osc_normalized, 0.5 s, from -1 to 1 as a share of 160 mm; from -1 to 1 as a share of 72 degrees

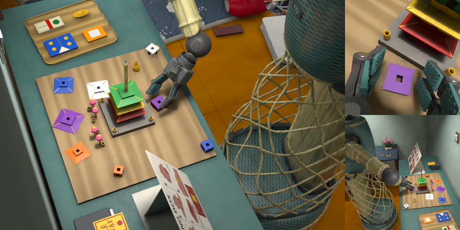R 548 -86 62, 61 31 -73, 45 -89 -1, 61. Camera 821 884 1478, -18 -52 -83, -97 22 7

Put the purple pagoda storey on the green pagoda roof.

[0.003, -0.003, -0.077, 0.000, 0.000, 0.000, -0.09]
